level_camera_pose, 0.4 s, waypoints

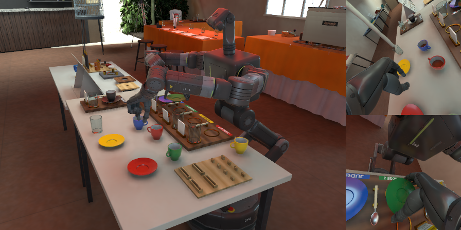R 27 523 1425, 3 100 1, 99 -3 -10, 96, tips 14 -16 121, 21 111 121, 4 109 124, -12 106 121, -28 103 103. L -123 468 1017, 0 100 0, 75 0 -66, 8, tips 15 -30 125, 15 -63 126, 6 -44 74, -10 -40 66, -22 -39 60. Base. Camera 622, 1 40 91, 100 -1 0
R507631606503600501599497490096t500500500i500500500m500500500r500500500l500500500 L469617504500600500575500434008t500500500i500500500m500500500r500500500l500500500 B500500500

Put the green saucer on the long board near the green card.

R512642607504600502600496495096t498509502i500492503m500492501r501496501 Lm500500499
